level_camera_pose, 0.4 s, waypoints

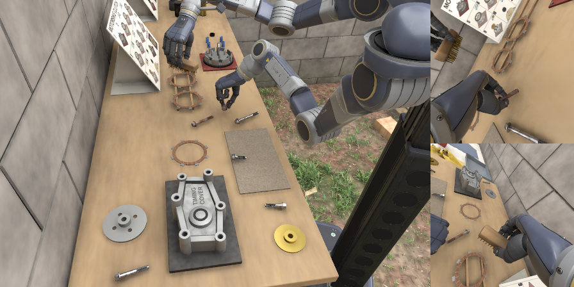R -104 525 958, -7 99 -13, -44 -15 -88, 26, tips 16 24 125, 22 66 126, 5 65 126, -12 65 122, -28 61 109. L 45 675 928, -6 98 -17, 95 0 -30, 0, tips 16 -36 124, 17 -56 126, 6 -45 63, -10 -42 57, -22 -42 51. Base. Camera 718, 1 68 73, 100 -1 0
R474631489493599487456485412026t500500500i500500500m500500500r500500500l500500500 L511669482494598483595500470000t500500500i500500500m500500500r500500500l500500500 B500500500

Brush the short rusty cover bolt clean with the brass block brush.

R474631489493599487456485412012t501532489i499483494m500491497r500495499 L516675488496598483598500479000t501490497i501510496l501501500
